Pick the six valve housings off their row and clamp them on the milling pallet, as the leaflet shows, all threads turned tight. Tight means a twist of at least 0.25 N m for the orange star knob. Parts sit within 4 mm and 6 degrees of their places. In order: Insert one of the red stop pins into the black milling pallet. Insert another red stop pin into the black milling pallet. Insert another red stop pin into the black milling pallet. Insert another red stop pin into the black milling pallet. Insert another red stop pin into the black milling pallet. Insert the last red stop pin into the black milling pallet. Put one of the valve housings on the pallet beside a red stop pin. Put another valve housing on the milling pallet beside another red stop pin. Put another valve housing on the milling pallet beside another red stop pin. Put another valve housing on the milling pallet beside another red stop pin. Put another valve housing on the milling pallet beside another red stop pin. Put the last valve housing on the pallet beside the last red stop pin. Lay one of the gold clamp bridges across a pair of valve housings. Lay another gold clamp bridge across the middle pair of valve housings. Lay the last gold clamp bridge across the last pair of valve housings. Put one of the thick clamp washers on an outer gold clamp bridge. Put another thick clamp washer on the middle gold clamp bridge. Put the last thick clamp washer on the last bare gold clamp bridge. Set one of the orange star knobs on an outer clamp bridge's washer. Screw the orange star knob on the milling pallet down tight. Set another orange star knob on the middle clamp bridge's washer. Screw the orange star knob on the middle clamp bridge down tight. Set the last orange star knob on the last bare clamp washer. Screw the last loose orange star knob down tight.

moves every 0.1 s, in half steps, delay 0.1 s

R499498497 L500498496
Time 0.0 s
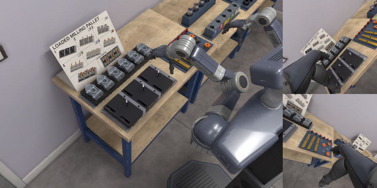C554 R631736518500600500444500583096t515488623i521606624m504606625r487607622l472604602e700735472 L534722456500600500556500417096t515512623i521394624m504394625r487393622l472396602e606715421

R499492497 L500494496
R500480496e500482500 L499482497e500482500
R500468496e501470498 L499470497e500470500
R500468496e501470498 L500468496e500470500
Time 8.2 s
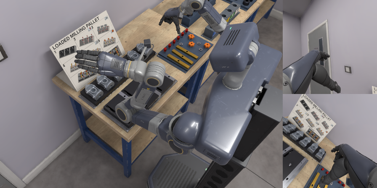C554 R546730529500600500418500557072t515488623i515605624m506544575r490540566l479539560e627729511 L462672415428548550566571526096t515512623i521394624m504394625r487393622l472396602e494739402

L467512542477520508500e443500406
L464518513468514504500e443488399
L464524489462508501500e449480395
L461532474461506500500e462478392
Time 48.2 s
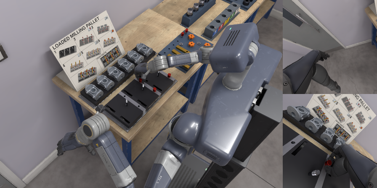C554 R509792489500600500424500564010t515529624i516564625m507545563r489542556l478542551e601754503 L447736354507599487596490476096t515512623i521394624m504394625r487393622l472396602e504718293

R524450530500504500500m500499506r500499504l500499503e516480513
R541452557500508500500m500500506r500498507l501498506e541478516
R554462576500510500500m500500506r500500504l501499503e561482511
R559470585500510500500i500501500m500500505r500500503l500500503e566484504
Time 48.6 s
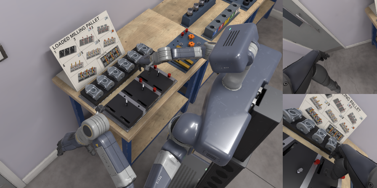C554 R515782498500600500426500567023t515520624i515573625m507544569r490541562l478540556e605750506 L447736354507599487596490476096t515512623i521394624m504394625r487393622l472396602e504718293

R563480586500510500500m500500504r500500502l500500502e571488498
R562488588500510500500e569490493
R562492588500510500500r500500502e564492488
R562496588500510500500t500499500l501500501e558494486
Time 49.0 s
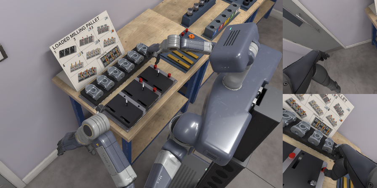C554 R528779517500600500431500573024t515520624i515574625m507544574r490541564l478539558e621747506 L447736354507599487596490476096t515512623i521394624m504394625r487393622l472396602e504718293

R562500588500512500500r500499501e552494485
R562500588502512501500r500499501e545492487
R564500589502510501500e540492487
R564500589500510500500e533492488
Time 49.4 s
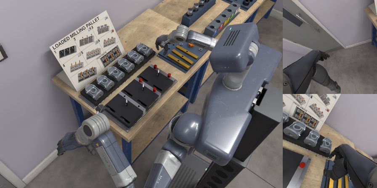C554 R541779536500600500438500578025t515519624i515574625m507544574r490540566l479539559e633746503 L447736354507599487596490476096t515512623i521394624m504394625r487393622l472396602e504718293

R562500588500510500500e526490491
R562500588500512500500e519488495
R563502586500512500500e514490497
R561504585502510501500e511490500
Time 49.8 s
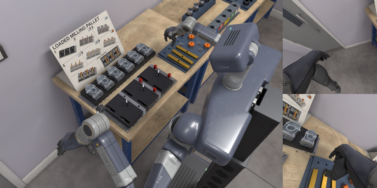C554 R555779556500600499444501583025t515519624i515574625m507544574r490540566l479539559e639744501 L447736354507599487596490476096t515512623i521394624m504394625r487393622l472396602e504718293

R562506588503510499500e505488504
R562506588502512501500e499488506
R561510585500510500500e493486510
R561512585500510500500
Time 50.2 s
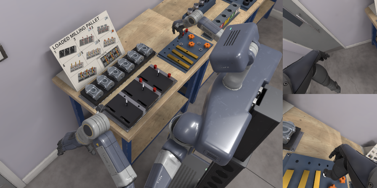C554 R568781575500600499451500587025t515519624i515574625m507544574r490540566l479539559e640741501 L447736354507599487596490476096t515512623i521394624m504394625r487393622l472396602e504718294

R556510581502510501500
R550512570502510501500
R535520546
R518526523503502499500
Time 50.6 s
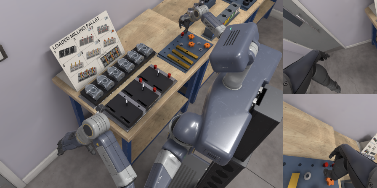C554 R580784592499600499457500590025t515519624i515574625m507544574r490540566l479539559e637739504 L447736354507599487596490476096t515512623i521394624m504394625r487393622l472396602e504718293

R508518508
hold
hold
hold
